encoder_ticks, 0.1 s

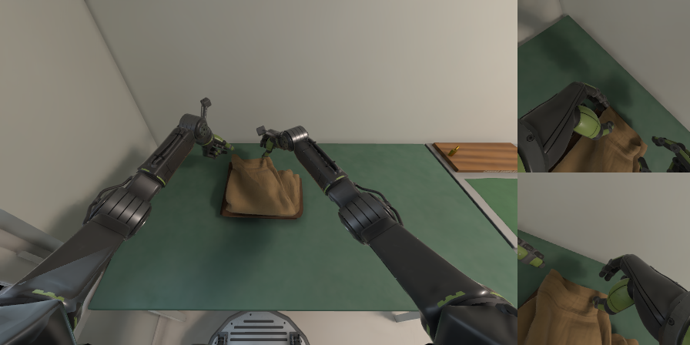R joints 55 4 -41 49 32 -45 34, 706 -22 868, 12 38 -92, 99 0 12, 41, tips 15 19 124, 24 75 125, 6 75 125, -10 41 66, -22 39 59. L joints 57 14 -41 53 39 -68 100, 697 123 882, 24 -71 -67, -45 -69 57, 30, tips 15 -24 124, 24 -69 125, 6 -69 125, -10 -40 66, -21 -39 59. Torso joints 441. Base. Head 0 48. Camera 104 1 1408, 67 0 -75, 0 -100 0
2673,2097,1581,2600,2412,1541,2432,41,15,19,124,24,75,125,6,75,125,-10,41,66,-22,39,59,2701,2211,1581,2655,2495,1273,3185,30,15,-24,124,24,-69,125,6,-69,125,-10,-40,66,-21,-39,59,441,0,0,2048,2047,2595

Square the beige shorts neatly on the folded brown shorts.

2663,2115,1581,2655,2388,1525,2453,42,15,19,124,24,75,125,6,75,125,-10,41,66,-22,39,59,2687,2235,1587,2708,2491,1279,3185,29,15,-24,125,24,-70,125,6,-69,126,-10,-40,66,-21,-39,59,441,0,0,2048,2048,2595
